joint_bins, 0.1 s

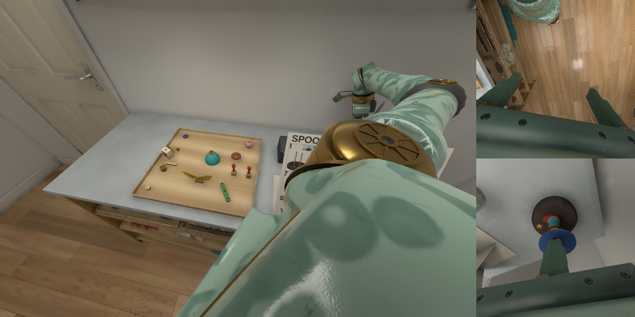R joints 101 114 -106 54 -134 104 -100, 14 -809 135, -32 -5 -95, 17 -99 0, 0. L joints 140 62 -111 128 154 -114 100, 349 264 326, 0 0 -100, 0 100 0, 110. Torso joints 338. Base. Head -55 48. Camera 111 -65 553, 38 -55 -74, -82 -57 0

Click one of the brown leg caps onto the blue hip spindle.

129 128 127 128 129 127 128 0 128 128 128 128 128 128 128 255 128 128 128 128 128 128
